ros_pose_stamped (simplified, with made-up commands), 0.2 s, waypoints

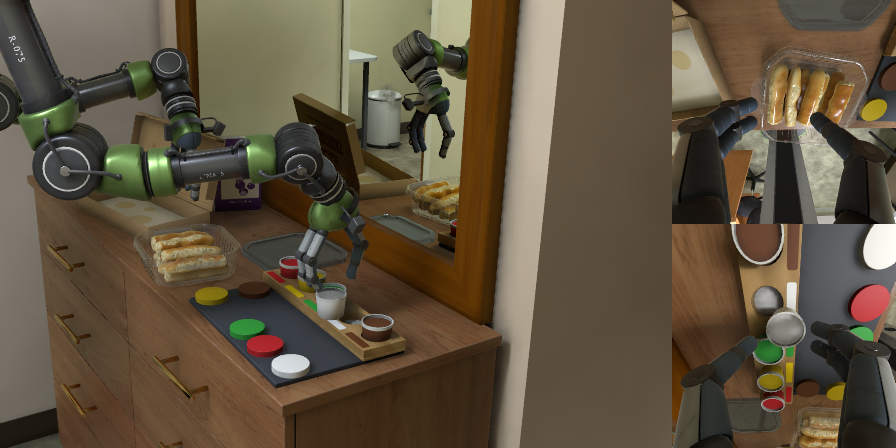R 530 -466 1003, 0 0 -100, -100 6 0, 59, tips 0 -39 146, 12 37 147, -12 37 146. L 504 -33 1052, -1 -4 -100, -19 -98 4, 58, tips 0 38 146, 12 -37 146, -12 -37 147. Base. Camera -336 -1530 1588, 60 73 -34, 78 -63 2
right_pose: {position: {x: 0.5300, y: -0.4664, z: 1.0034}, orientation: {x: -0.686, y: 0.727, z: 0.000, w: 0.000}}
right_gripper: {position: 0.0585}
right_thumb: {thumb_x: 0.0000, thumb_y: -0.0385, thumb_z: 0.1455}
right_index: {index_x: 0.0115, index_y: 0.0370, index_z: 0.1467}
right_middle: {middle_x: -0.0115, middle_y: 0.0372, middle_z: 0.1465}
left_pose: {position: {x: 0.5043, y: -0.0326, z: 1.0519}, orientation: {x: 0.995, y: -0.093, z: -0.001, w: 0.018}}
left_gripper: {position: 0.0581}
left_thumb: {thumb_x: 0.0000, thumb_y: 0.0382, thumb_z: 0.1456}
left_index: {index_x: 0.0115, index_y: -0.0366, index_z: 0.1465}
left_middle: {middle_x: -0.0115, middle_y: -0.0373, middle_z: 0.1469}
base: {forward: 0.0000, left: 0.0000, turn_left: 0.000}

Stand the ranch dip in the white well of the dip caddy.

right_pose: {position: {x: 0.5289, y: -0.4648, z: 1.0029}, orientation: {x: -0.681, y: 0.732, z: 0.001, w: 0.000}}
right_gripper: {position: 0.0587}
right_thumb: {thumb_x: 0.0000, thumb_y: -0.0384, thumb_z: 0.1455}
right_index: {index_x: 0.0115, index_y: 0.0374, index_z: 0.1467}
left_pose: {position: {x: 0.5046, y: -0.0325, z: 1.0515}, orientation: {x: 0.995, y: -0.094, z: -0.002, w: 0.016}}
left_gripper: {position: 0.0584}
left_thumb: {thumb_x: 0.0000, thumb_y: 0.0388, thumb_z: 0.1456}
left_middle: {middle_x: -0.0115, middle_y: -0.0379, middle_z: 0.1468}
base: {forward: -0.0003, left: -0.0009, turn_left: 0.000}
